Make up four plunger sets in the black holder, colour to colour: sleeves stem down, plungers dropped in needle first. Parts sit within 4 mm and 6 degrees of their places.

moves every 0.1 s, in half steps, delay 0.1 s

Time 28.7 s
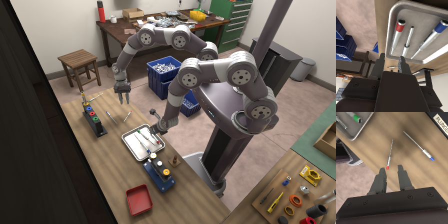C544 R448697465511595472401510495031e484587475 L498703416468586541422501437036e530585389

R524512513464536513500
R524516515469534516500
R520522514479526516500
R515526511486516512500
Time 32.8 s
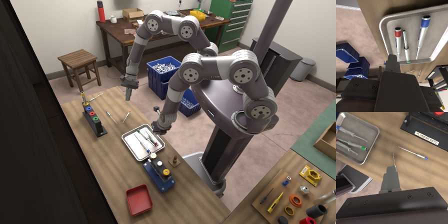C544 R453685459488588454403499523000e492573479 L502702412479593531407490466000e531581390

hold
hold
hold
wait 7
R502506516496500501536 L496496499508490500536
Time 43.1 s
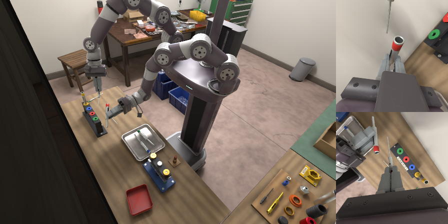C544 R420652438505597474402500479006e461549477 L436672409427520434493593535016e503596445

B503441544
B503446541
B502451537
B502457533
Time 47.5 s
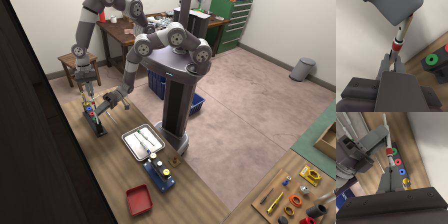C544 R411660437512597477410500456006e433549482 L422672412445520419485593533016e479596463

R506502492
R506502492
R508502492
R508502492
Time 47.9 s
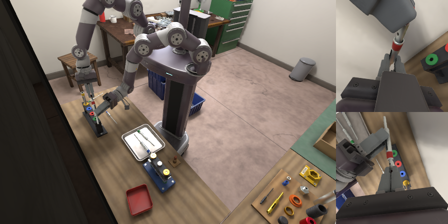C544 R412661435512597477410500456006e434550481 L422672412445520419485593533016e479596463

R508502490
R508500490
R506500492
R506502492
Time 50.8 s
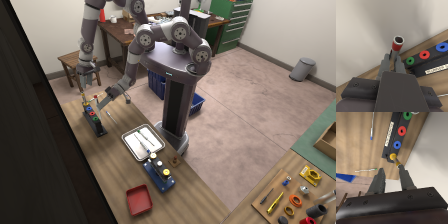C544 R396663460484598486468481407036e432546490 L422672423440537429471573562016e481585467

R476532537509450518500 L503498514521502509500
R476534537506450517500 L502498518528500512500
R476534537506450517500e460526514 L500498525535500516500
R476538537506452517500e461532518 L498496532542502520500
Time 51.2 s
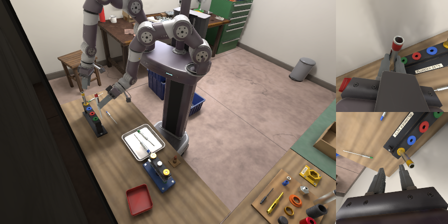C544 R390671468477596484508485401036e426551492 L422672426436544436466559574016e483582466

R474540537504452517500e460538522 L497496536547502523500
R477548539504450517500e453546528 L490496535549502523500
R476552537502450518500 L484496535549502521500
R476558535500450516500 L480496526542502518500
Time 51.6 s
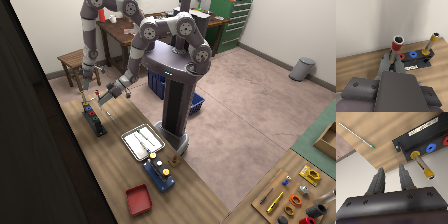C544 R385680475473594477545491411036e417559497 L420672434428551453460525588016e486577464

R478562534500450516500 L479494516531502515500
R481564532498454515500 L487496507516502508500
R486562526495460514500
R492556518497470511500
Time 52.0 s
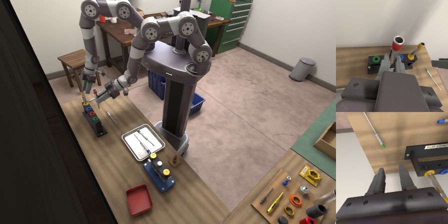C544 R380694482474590466575497434036e406573505 L416671437423553466459500591016e488576462

R496546509498482507500
R501526504
hold
hold
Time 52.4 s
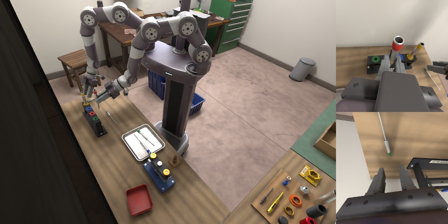C544 R378704484475588459585499447036e402584510 L416672438422553466459500591016e488576462

hold
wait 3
L502496501
hold
hold
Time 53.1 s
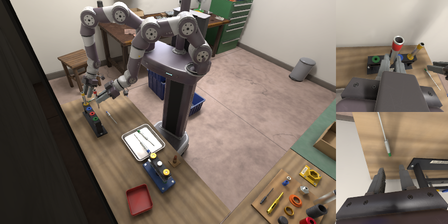C544 R378704485475588460584499446036e402584510 L416671438422553466459500591016e488576462

hold
L478502487
L456506474
L458508473498500499500
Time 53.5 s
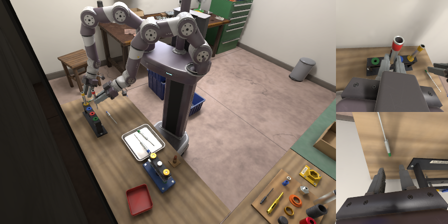C544 R378704485475588460584499446036e402584510 L412672436422553466459500591016e487577461

L470508481
L485510489
L497512497
L502514500
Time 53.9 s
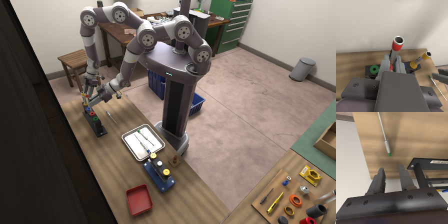C544 R378704484475588460584499446036e402584510 L406675432423553465459501591016e484582459

L502514500
L502514500
L504514501
L504508501
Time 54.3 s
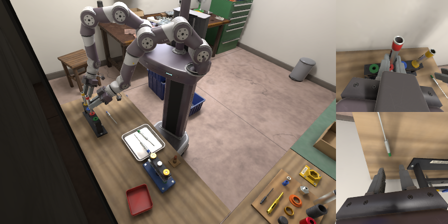C544 R378704485475588460584499446036e402584510 L406679432423553465460501591016e483586459

hold
hold
L502496500
L502500500
L502522500
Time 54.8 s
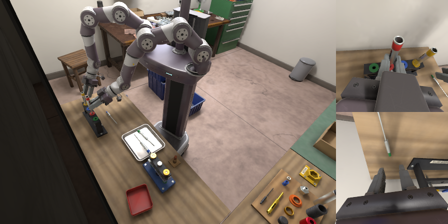C544 R378704485475588460584499446036e402584510 L406680432423553465460501591016e483587459

L502542500
L502544500
L504530499
L504514499
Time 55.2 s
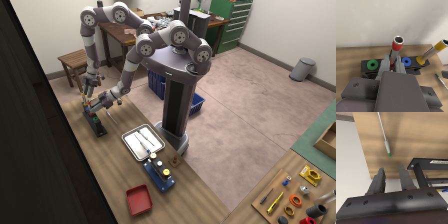C544 R378704485475588460584499446036e402584510 L406688432423553465459501591016e482594458

hold
hold
hold
L502498501500500500512
hold
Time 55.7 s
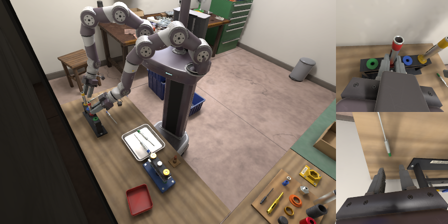C544 R378704485475588460584499446036e402584510 L406689432423553466460501591016e481596458

hold
hold
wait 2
L527498510
L550498520500500500503
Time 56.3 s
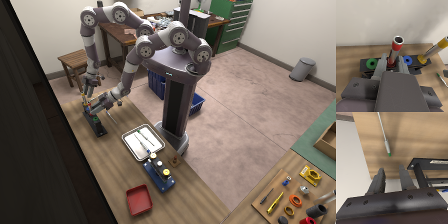C544 R378704485475588460584499446036e402584510 L407689432423553466460501591028e481596458

L562498524501502496500
L566498523500508490500
L571500513500518477500
L577506503501526465500
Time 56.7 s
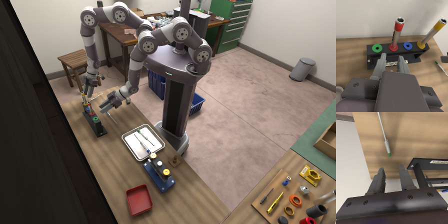C544 R378704485475588460584499446036e402584510 L420689437425558469464503593031e484590460

R502498500 L581508494499528457500
L581510488499528453500
L577510485498526451500
L574510482498524451500
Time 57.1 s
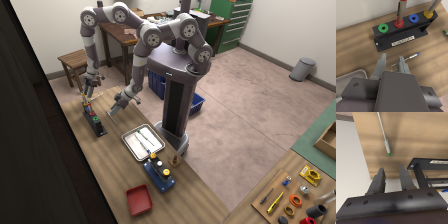C544 R378704484475588460584499446036e402584510 L436691436442579483486511598031e489579453

L571508478496524451500
L568510477496526451500
L564510478496528451500
L564510476494530452500
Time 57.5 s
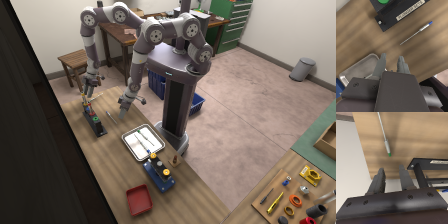C544 R378704485475588460584499446036e402584510 L451693432470595490509514599031e491573448

L562508474491532455500
L561506470489532457500
L558506469489532457500
L558508469487534458500
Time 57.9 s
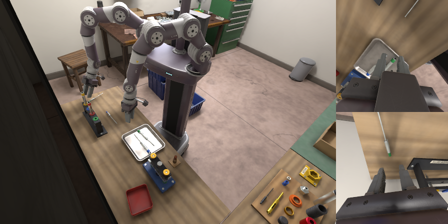C544 R378704485475588460584499446036e402584510 L463695426499599488536512593031e492574446

L558510467485534458500
L561512464483532459500
L561514462482528459500
L559518463481524464500
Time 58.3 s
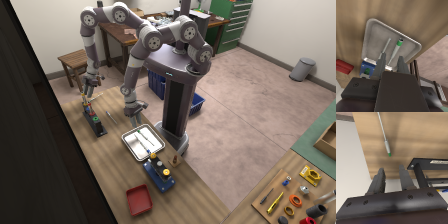C544 R378704485475588460584499446036e402584510 L475698419524594476560505580031e489579445

L548526469485518473500
L533528477490512484500
L520518489494506491500
hold
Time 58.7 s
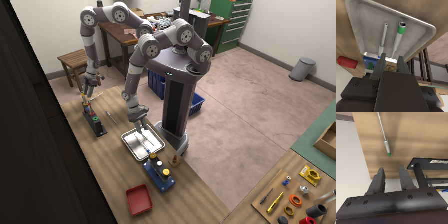C544 R378704484475588460584499446036e402584510 L484703413536586465569500572031e487588445

hold
L502498500
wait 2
L502500500
hold
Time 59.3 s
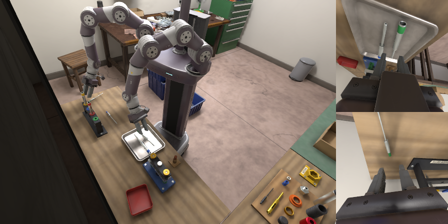C544 R378704484475588460584499446036e402584510 L484704413537586464569500572031e487590445

hold
L502498500
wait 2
R499518496500500502484 L511516501500498500493
R498538492 L519534503
R499546494502498500500 L517546502
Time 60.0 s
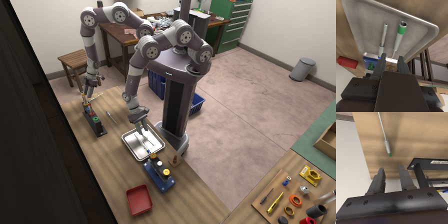C544 R378706484475588460584500446028e401586510 L485705413537586464569500572026e487591445

R500546498 L508548500
R502536500 L504538501
R504524501 L502524501
R504510501e498512500 L502512501e514518505
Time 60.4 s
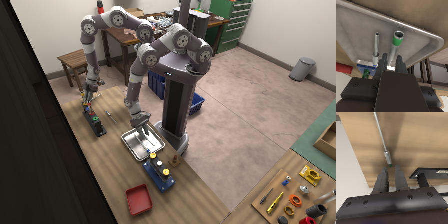C544 R377716483475588460585500447020e400596509 L487715413538585464569500573024e487600444

hold
R502500500
hold
R502500500500500502480 L502500500502500500476
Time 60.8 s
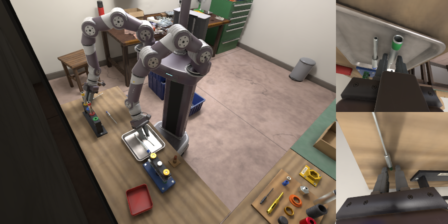C544 R378717483475588460585500447020e400597509 L487716413537585464569500573024e488602445

hold
hold
hold
hold
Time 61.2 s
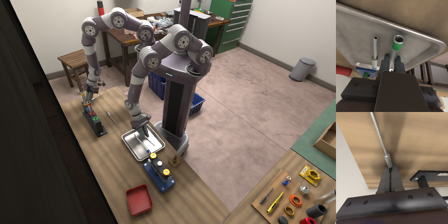C544 R378717483475588460585501447006e400597509 L487717413538586465569499573016e488602444

hold
hold
R504476499498500499500 L505478505500494502500
R505450497495498495500 L507456513505488503500
R512424489489492490500 L513442528510476506500
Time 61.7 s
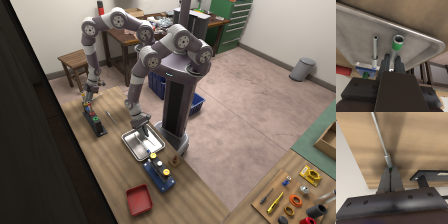C544 R378715483475588460585500447006e400596509 L487715414538586465568500574016e488600444

R522410480484488485500 L515438544514464507500
R530404470481486482500 L508440556519456510500
R536404462478484479500 L496444565521452511500
R544408454475482475500 L486450569521452511500
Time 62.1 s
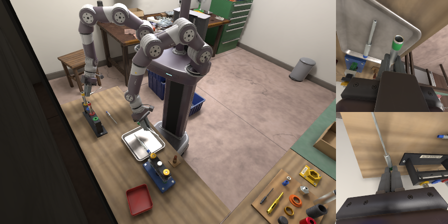C544 R381698479486585450588487453006e401580511 L489703422539591483549496587016e490586444

R551410448473482476500 L479454571522452513500
R556414445473480476500 L471456573522452515500
R562418441473480474500 L464456571520452516500
R563424439473482474500 L459458566520452516500
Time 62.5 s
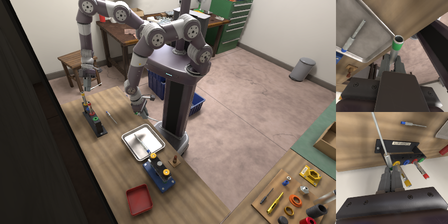C544 R390679468507576435588466469006e404568510 L484693437531595508517486598016e493575445

R567426438473482476500 L453458566523452517500
R571432437473482476500 L447456561523452519500
R573438436474482478500 L442454558521454519500
R575444438476484479500 L439452552521454519500
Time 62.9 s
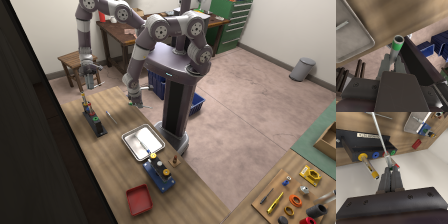C544 R404664455527560425583446487006e407563505 L473684450513595529485473595016e496568447

R573452445481486482500 L437452547519454520500
R564464457484490487500 L434450541519452520500
R548474469487494491500 L433448537519452520500
R529486484 L432446532519452520500
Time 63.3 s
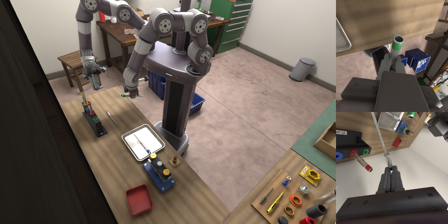C544 R418655443541545421577436503006e411562498 L459674460488590542459457581016e500562450

R511494495 L431444528519454520500
L432444525517456518500
R502498501500498500500 L437448522515460517500
L451456517512468514500
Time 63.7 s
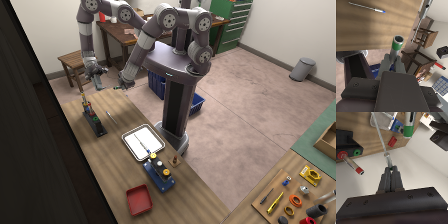C544 R421653441543542420575434506006e411562496 L445663466462581544442442557016e504559454

L464468513509478510500
L481482507505488505500
hold
hold
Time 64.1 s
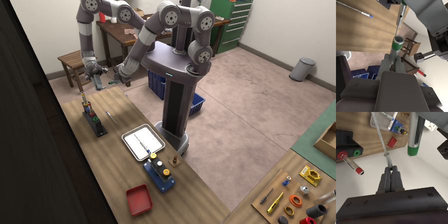C544 R421653441544542420575434507006e411562496 L436657469449576541437435543016e506557457

hold
hold
hold
L503498503
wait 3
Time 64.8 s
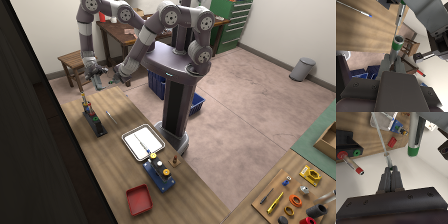C544 R421653441544542420575434507006e411562496 L436657469449576541437435542016e506557457

R499482473
R496468443
R494458425502502500500
R490454420
R492456428
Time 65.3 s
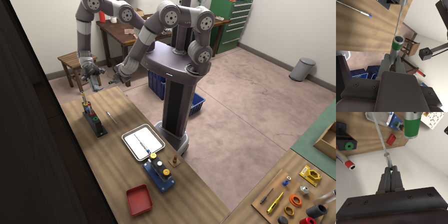C544 R420648431544542421575434506006e416559491 L436657469449576541437435542016e506557457

R500460444
R510464467
R519466485
R523474502 L504496501
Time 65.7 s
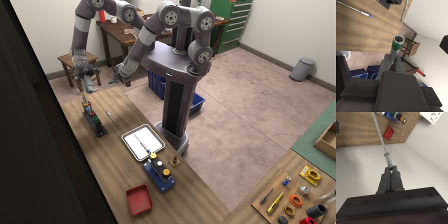C544 R419640419543543421575434505006e421555486 L436657469449576541437435542016e506557457

R522484513
R515496517
R509502518
R509506520
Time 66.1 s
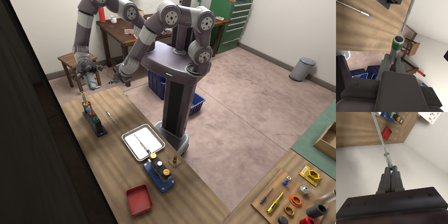C544 R423636421543542420575434505006e424551487 L436657469449576541437435542016e506557457

R510506524
R513510534
R516516546
R516520556
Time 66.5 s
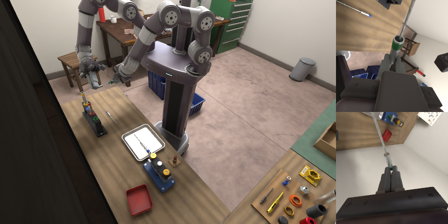C544 R424638426543542420575434505006e423551489 L436657469449576541437435542016e506557457

R517522558
R516516546
R512510530
R508504515
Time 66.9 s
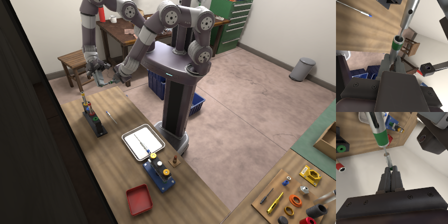C544 R427643437543542420575434505006e420553494 L436657469449576541437435542016e506557457

hold
hold
hold
R502498501
R503500505
